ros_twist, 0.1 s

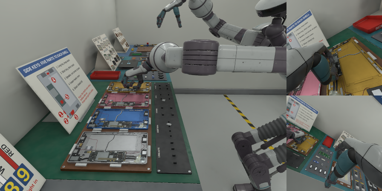R 649 -418 360, 0 0 -100, 100 0 0, 119, tips 21 -14 152, 30 130 154, 6 130 155. L 877 -90 10, 17 -3 -99, -97 -17 -16, 7, tips 24 -39 133, 26 -78 136, 9 -54 93. Base. Camera 693 970 444, 9 -91 -41, -100 -10 -1

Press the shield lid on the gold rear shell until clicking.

right_twist: {linear: {x: 0.000, y: 0.000, z: 0.000}, angular: {x: 0.00, y: 0.00, z: 0.00}}
right_gripper: {position: 0.119}
right_thumb: {thumb_x: 0.000, thumb_y: 0.000, thumb_z: 0.000}
right_index: {index_x: 0.000, index_y: 0.000, index_z: 0.000}
right_middle: {middle_x: 0.000, middle_y: 0.000, middle_z: 0.000}
left_twist: {linear: {x: 0.001, y: -0.002, z: -0.024}, angular: {x: 0.00, y: 0.00, z: 0.00}}
left_gripper: {position: 0.007}
left_thumb: {thumb_x: 0.000, thumb_y: 0.000, thumb_z: 0.000}
left_index: {index_x: 0.000, index_y: 0.000, index_z: 0.000}
left_middle: {middle_x: 0.000, middle_y: 0.000, middle_z: 0.000}
cmd_vel: {linear: {x: 0.000, y: 0.000}, angular: {z: 0.00}}
